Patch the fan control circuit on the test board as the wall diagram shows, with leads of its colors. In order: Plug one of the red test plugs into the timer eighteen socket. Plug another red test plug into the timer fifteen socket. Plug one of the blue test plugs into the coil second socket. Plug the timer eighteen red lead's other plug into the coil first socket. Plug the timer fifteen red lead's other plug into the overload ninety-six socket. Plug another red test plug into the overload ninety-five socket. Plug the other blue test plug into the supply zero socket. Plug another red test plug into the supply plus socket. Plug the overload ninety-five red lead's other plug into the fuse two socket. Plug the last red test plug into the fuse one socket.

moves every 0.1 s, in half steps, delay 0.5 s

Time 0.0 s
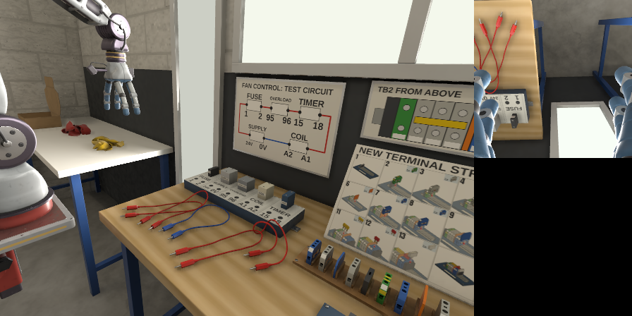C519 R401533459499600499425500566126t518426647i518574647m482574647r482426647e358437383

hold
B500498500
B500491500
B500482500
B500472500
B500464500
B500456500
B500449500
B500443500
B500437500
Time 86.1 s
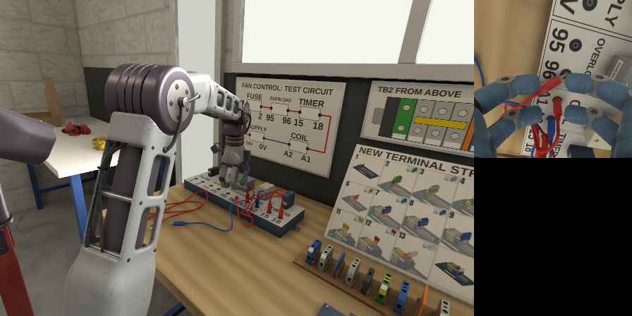C519 R503591433502600499544500590022t518481631i518519630m482519630r482481631e468512348

R494494494
R488488489501504502500
R486484483504520507500
R489486483508534512500
R494486484510544515500
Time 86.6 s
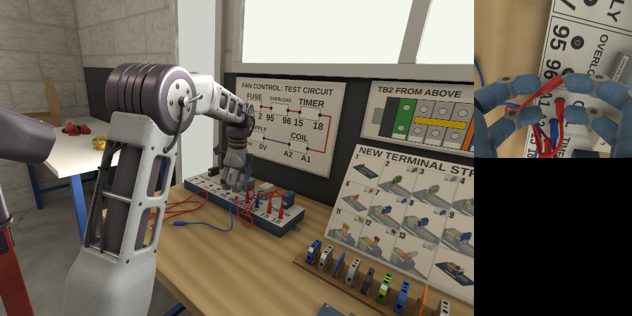C519 R504592433500600500546500589021t518482630i518519630m482519630r482481631e468512347

R499490488513546516500
R503492491513548513500
R506494491513548513500
R506496491515548512500
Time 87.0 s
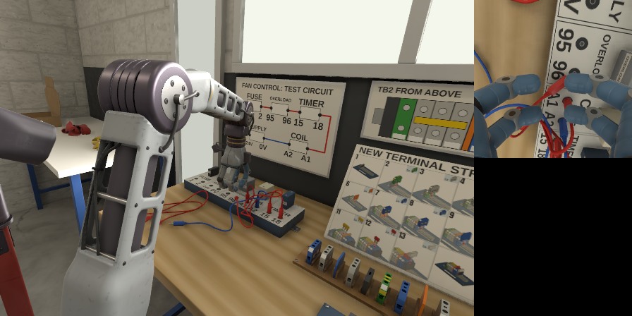C519 R501590430497600502554500584021t518482630i518519630m482519630r482481631e467511344

R509498492517546511500
R509498492517546508500
R510500493517546508500
R508500494518544505500
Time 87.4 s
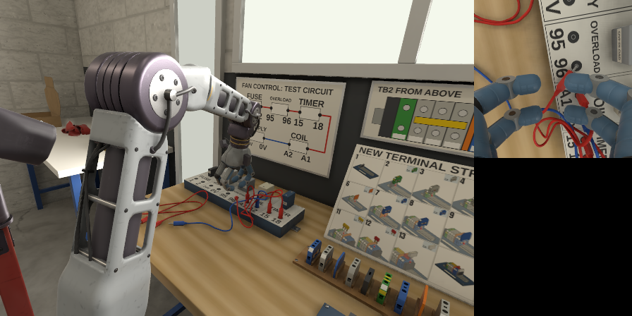C519 R501588428490599513578500562021t518482630i518519630m482519630r482481631e466509338

R507502496514536503500
R505500497510526501500
R503502498507516500500
hold
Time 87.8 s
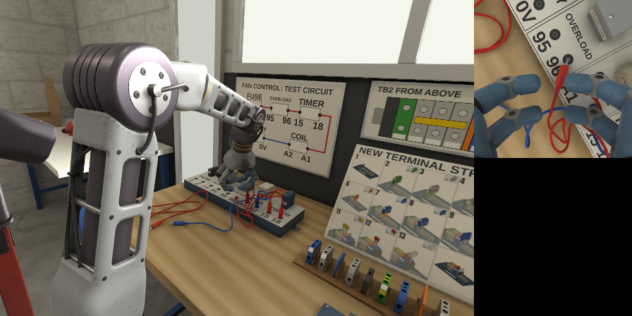C519 R503587427490596528595500532021t518482630i518519630m482519630r482481631e464507330

R500500500500502500500
hold
hold
R499508503
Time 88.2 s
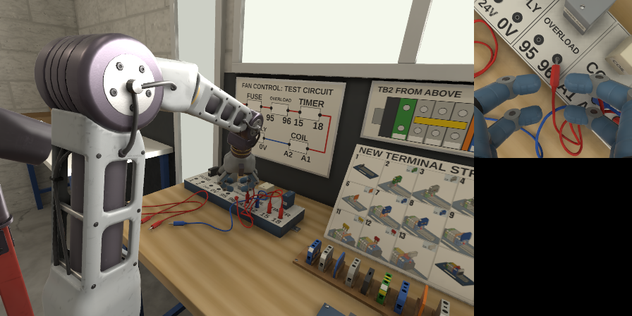C519 R504587427496592538600500509021t518482630i518519630m482519630r482481631e461506324

R500518507
R499530513502500499500
R497534514
R497536514503500501500
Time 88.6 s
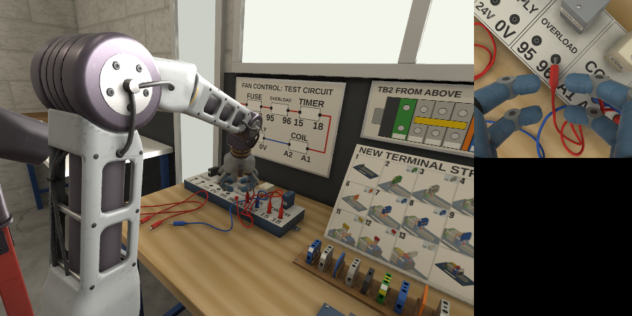C519 R504587427497592539600500507021t518482630i518519630m482519630r482481631e461505323

R499530513503500501500
R500518507
hold
hold
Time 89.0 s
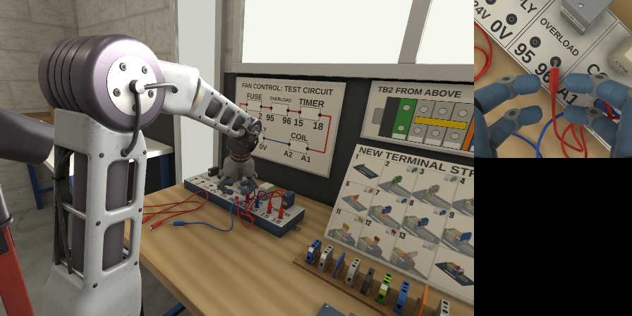C519 R504592428497592539600500507021t518482630i518519630m482519630r482481631e461506325

hold
hold
R501504502t500503500i500497500m500497500r500504500
R499506503t500504500i500495500m500495500r500505500
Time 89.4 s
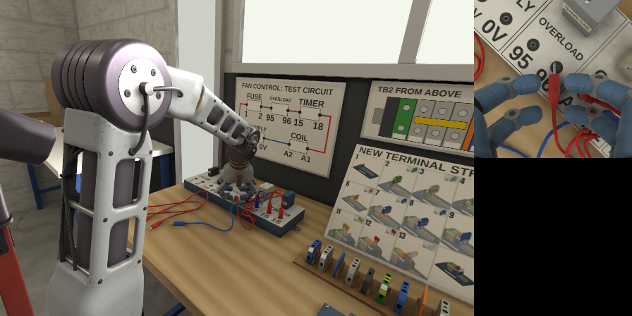C519 R504597430497591540600500507021t518482630i518519630m482519630r482481631e463506328

R499506503t500504500r500505500
Rt500503500i500495500m500495500r500505500
Rt500503500i500495500m500495500r500505500
Rt500503500i500495500m500495500r500505500
Rt500503500i500495500m500495500r500505500
R500500500502502499500t500504500i500495500m500495500r500505500
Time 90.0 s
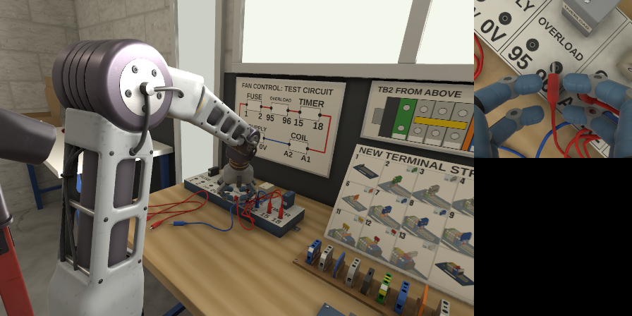C519 R504597431497591540600500507016t518484630i518517630m482516631r482483631e463506328

Rt500504500i500495500m500495500r500505500
R500500500500500500500t500504500i500495500m500499500r500501500
Rt500504500i500495500m500500499r500500499
Rt500505500i500494500
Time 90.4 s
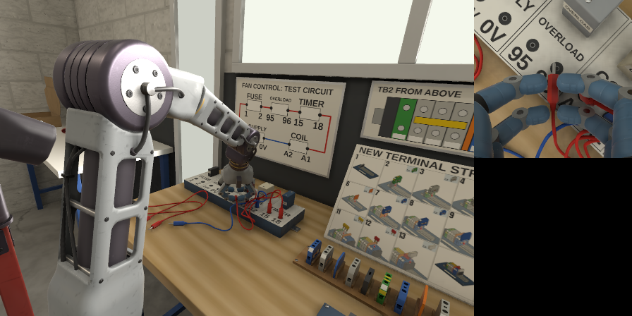C519 R504598431497591540600500507007t518488631i518511630m482511631r482489631e463506328

Rt500505499
Rt500506498
Rt500504497i500493496m500496498r500504498
Rt500510492i500484488m500487492r500514492
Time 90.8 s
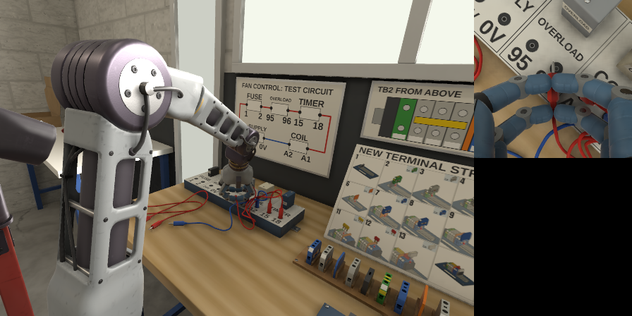C519 R504598431498591541600499507000t518492631i518506631m482508632r482492632e463506328

Rt500517486i500474478m500477483r500523483
Rt500521481i500469470m500471475r500529474
Rt500520482i500469471
R498492501t500520483r500530474
R497480502500498500500i500469472
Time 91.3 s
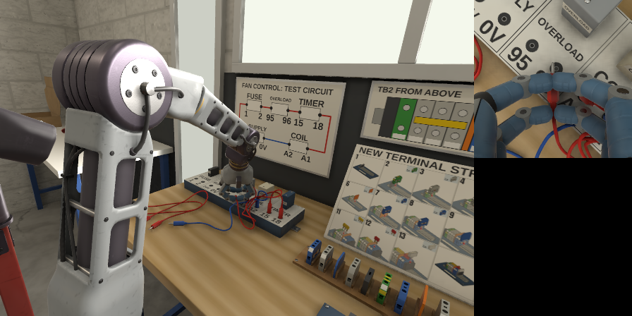C519 R504598431498591541600499507000t518494633i518506633m482508631r482492631e463506328

R495472503492490498500
R494470506484480498500
R492474510475470495500m500471475r500530473
R492478510470462491500t500519484i500471474m500475479r500527476
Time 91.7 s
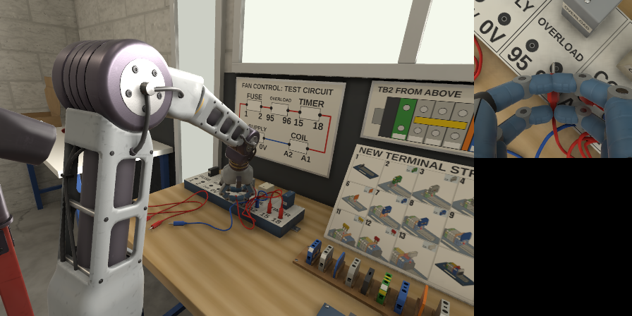C519 R504598431498591541600499507000t518496631i518505631m482508631r482492631e463506328

R491486511468458488500t500517487i500474478m500478483r500524480
R491490508468456488500t500514489i500477482m500481486r500521483
R491492508468456485500t500512492i500480486m500484490r500518487
R493494507469458482500t500510493i500483489m500487492r500514490
